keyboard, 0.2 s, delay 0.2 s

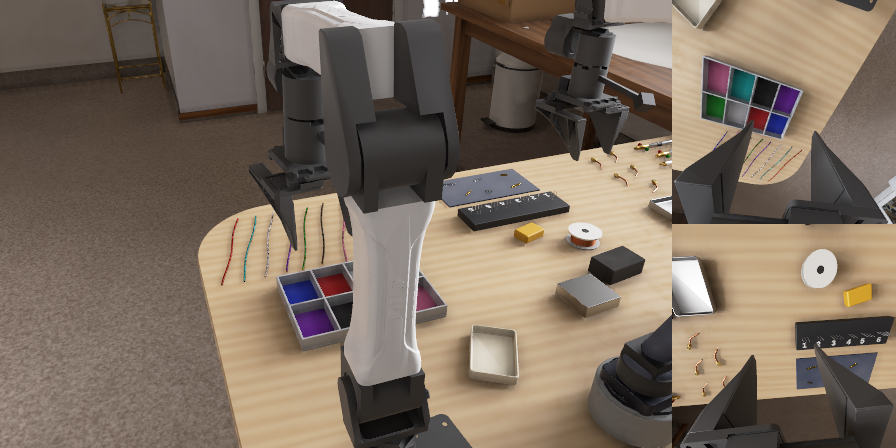R 449 447 963, -4 100 -5, -89 -6 -45, 75. L -22 400 626, -3 100 0, -90 -3 -44, 75. Camera 564, -1 52 85, 100 1 0

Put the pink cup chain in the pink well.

L> d2 f6 w9 e1 x47
